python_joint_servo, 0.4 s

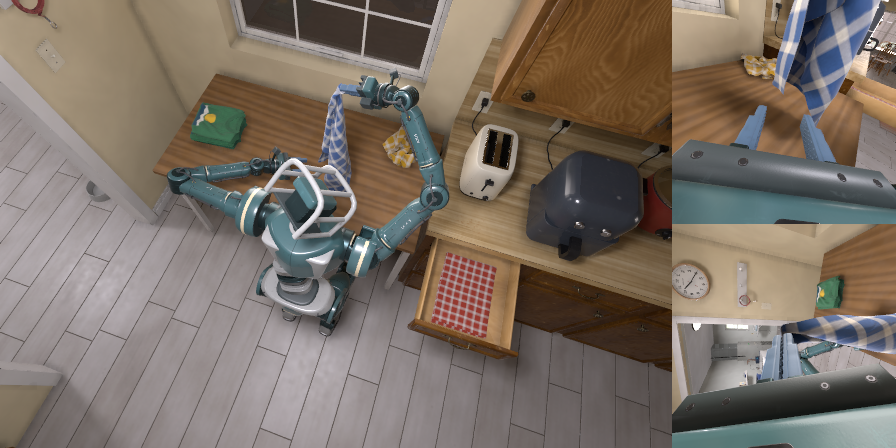R joints 141 29 -89 69 -22 61 43, 407 10 1432, 15 94 -31, 33 -34 -88, 2. L joints 81 91 -100 138 -22 8 -84, 380 162 961, 53 -81 -24, -84 -54 0, 46. Torso joints 312. Base. Camera -411 -260 2278, 40 14 -91, 36 -93 2
right.servo_j([2.455, 0.509, -1.549, 1.205, -0.381, 1.067, 0.749])
right.gripper.move(0.002)
left.servo_j([1.418, 1.584, -1.753, 2.414, -0.390, 0.133, -1.469])
left.gripper.move(0.046)
torso.move(0.312)
base.move(0.000, 0.000, 0.000)

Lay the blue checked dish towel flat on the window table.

right.servo_j([2.454, 0.509, -1.548, 1.206, -0.381, 1.066, 0.748])
right.gripper.move(0.001)
left.servo_j([1.516, 1.538, -1.764, 2.428, -1.324, 0.116, -0.453])
